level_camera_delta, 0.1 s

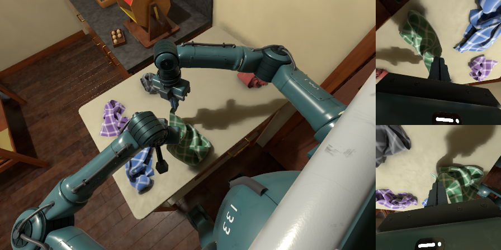R -97 533 344, -5 100 -8, 88 0 -47, 1. L -116 526 208, 0 96 27, -100 -2 6, 2. Base. Camera 1505, -8 90 43, 100 9 0

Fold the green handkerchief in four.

R510482512503515503499 L496482509499501504498 B500500500
